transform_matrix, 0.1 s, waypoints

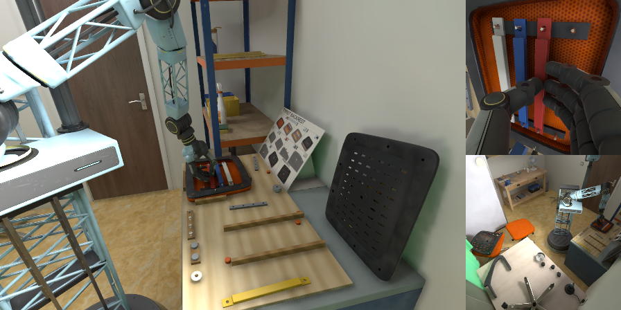R 82 624 54, 22 26 -94, -59 -73 -35, 1, tips 0 -13 176, 30 11 179, 0 11 178, -30 11 178. Base. Camera 798 -8 588, -60 68 -43, 77 64 -5
matrix: 0.775 -0.590 0.224 0.082 -0.631 -0.729 0.265 0.624 0.007 -0.347 -0.938 0.054; gripper: 0.001; thumb: 0.000 -0.013 0.176; index: 0.030 0.011 0.179; middle: 0.000 0.011 0.178; ring: -0.030 0.011 0.178
base: 0.000 0.000 0.000

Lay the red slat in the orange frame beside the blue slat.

matrix: 0.775 -0.588 0.231 0.083 -0.632 -0.724 0.275 0.624 0.005 -0.359 -0.933 0.055; gripper: 0.002; thumb: 0.000 -0.014 0.176; index: 0.030 0.011 0.178
base: 0.001 0.000 0.000
